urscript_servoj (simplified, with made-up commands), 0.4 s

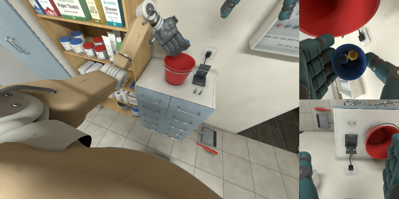R joints 116 17 0 18 -113 -83, 670 -149 495, 1 0 -100, -1 100 0, 156, tips 0 -96 181, 43 93 184, 14 93 184, -14 93 184, -43 93 184. L joints 54 19 75 -126 84 38, 750 91 295, 47 -63 -62, 88 39 27, 56, tips 0 43 179, 43 -39 183, 14 -39 183, -14 -39 183, -43 -39 183. Torso joints 661. Camera 92 28 599, 54 22 -82, 37 -93 0
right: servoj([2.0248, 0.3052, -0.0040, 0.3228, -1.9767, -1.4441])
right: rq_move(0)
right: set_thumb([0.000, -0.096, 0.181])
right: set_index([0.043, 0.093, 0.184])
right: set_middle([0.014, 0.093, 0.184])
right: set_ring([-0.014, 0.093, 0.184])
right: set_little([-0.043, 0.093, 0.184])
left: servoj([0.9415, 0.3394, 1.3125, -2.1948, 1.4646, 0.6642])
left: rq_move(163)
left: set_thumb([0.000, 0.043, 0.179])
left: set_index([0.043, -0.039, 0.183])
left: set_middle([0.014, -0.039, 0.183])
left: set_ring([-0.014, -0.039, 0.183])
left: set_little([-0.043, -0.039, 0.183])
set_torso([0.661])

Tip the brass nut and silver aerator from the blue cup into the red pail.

right: servoj([2.0345, 0.3054, -0.0519, 0.3217, -1.9698, -1.4473])
left: servoj([0.8785, 0.3431, 1.2514, -1.9365, 1.2319, 0.8130])
left: rq_move(187)
left: set_thumb([0.000, 0.033, 0.178])
left: set_index([0.043, -0.034, 0.182])
left: set_middle([0.014, -0.033, 0.182])
left: set_ring([-0.014, -0.033, 0.182])
left: set_little([-0.043, -0.034, 0.182])
